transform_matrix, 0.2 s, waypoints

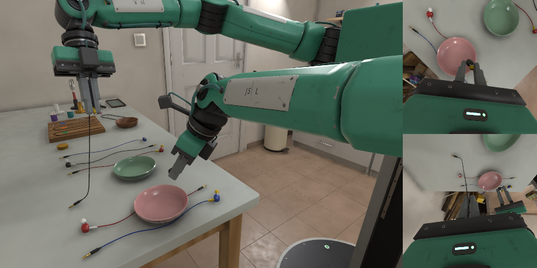R 781 -177 234, -3 38 -92, -92 -37 -12, 4. L 621 -110 85, 38 -31 -87, -61 -79 1, 19. Camera 714 341 358, -30 -88 -37, -94 33 -1
right matrix: 0.384 -0.923 -0.034 0.781 -0.849 -0.367 0.379 -0.177 -0.362 -0.117 -0.925 0.234; gripper: 0.004
left matrix: 0.694 -0.611 0.380 0.621 -0.529 -0.791 -0.307 -0.110 0.488 0.012 -0.873 0.085; gripper: 0.019

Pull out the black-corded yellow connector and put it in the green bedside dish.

right matrix: 0.424 -0.903 0.071 0.819 -0.840 -0.363 0.402 -0.190 -0.338 -0.230 -0.913 0.294; gripper: 0.000
left matrix: 0.694 -0.612 0.380 0.620 -0.529 -0.791 -0.307 -0.111 0.488 0.012 -0.873 0.085; gripper: 0.000
